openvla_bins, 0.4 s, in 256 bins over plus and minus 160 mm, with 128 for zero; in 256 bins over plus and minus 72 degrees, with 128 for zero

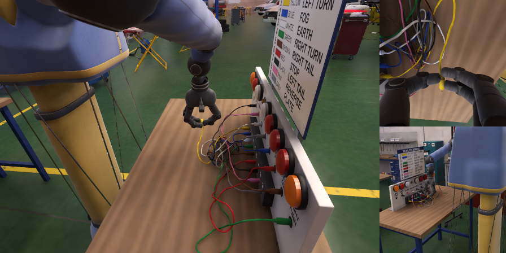R 48 -9 820, 7 72 69, -100 1 8, 2, tips 0 -15 159, 15 5 159, -15 13 160. Base. Camera 538, -6 -85 -53

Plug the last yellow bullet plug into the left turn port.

164 99 161 132 175 157 0 128 128 128 128 128 128 128 128 128 128 128 128
